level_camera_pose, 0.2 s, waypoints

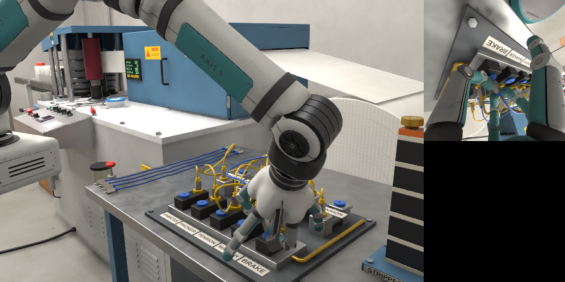R 91 317 586, -12 84 54, -33 -54 77, 21, tips 0 -14 130, 89 -29 145, 12 17 134, -12 17 133, -90 -29 145. Base. Camera 1189, -1 26 97, 100 3 0
R523579397488584554467446577021t500500500i500500500m500500500r500500500l500500500 B500500500

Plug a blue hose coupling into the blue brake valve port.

R523579397488584554467446577004m496494496r504494496
